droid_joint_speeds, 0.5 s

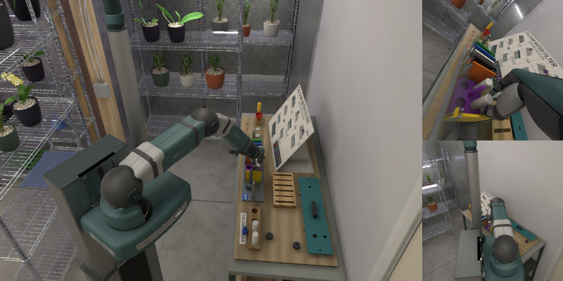R joints -88 79 64 -3 -10, 78 705 105, 10 6 -99, -10 99 5, 15, tips 15 26 124, 15 68 125, 6 43 72. Torso joints 880. Base. Camera 678 -343 1236, -50 59 -63, 78 63 -3

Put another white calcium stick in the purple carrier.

[0.00, -0.10, 0.09, 0.01, 0.00, 0.84, 0.000, 0.000, 0.000, 0.000, 0.000, 0.000, 0.000, 0.000, 0.000, 0.000, 0.000, 0.000, 0.000]
